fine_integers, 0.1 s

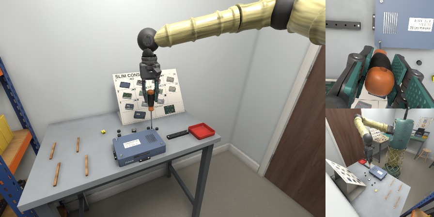R 767 -341 222, -1 0 -100, 63 77 0, 31. Base. Camera 329 110 472, 57 -70 -44, -77 -63 1
76715,-34143,22217,-10523,-29542,28,3083,0,0,0

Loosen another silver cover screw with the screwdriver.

76518,-34224,22268,-17009,-26337,1,2161,-2,0,-3
